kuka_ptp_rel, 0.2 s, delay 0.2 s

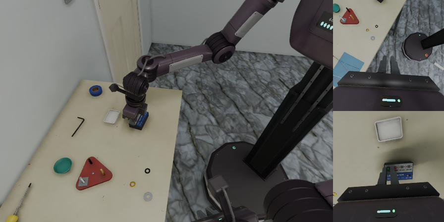R joints 20 16 9 68 -41 -81 -97, 553 -372 38, 10 -13 -99, -81 -58 0, 9. L joints 99 13 -134 53 -38 57 40, 617 74 217, -18 -46 -87, -93 36 0, 10. Torso joints 855. Camera 759 113 698, -40 -51 -76, -80 60 1

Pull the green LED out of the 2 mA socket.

R: GRIP(6.1)
